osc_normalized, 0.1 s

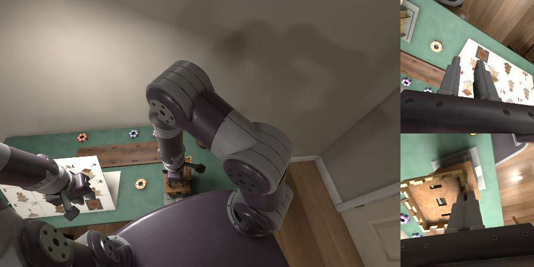R 279 -32 1029, 0 0 -100, -94 35 0, 3. L 280 267 1122, 1 1 -100, -10 100 0, 24. Base. Camera 6 -22 1754, 51 -18 -84, -34 -94 0

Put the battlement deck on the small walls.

[-0.001, 0.021, -0.043, 0.001, -0.004, 0.035, 0.99, 0.001, 0.002, -0.001, 0.000, 0.000, 0.000, 0.48, 0.000, 0.000, 0.000]
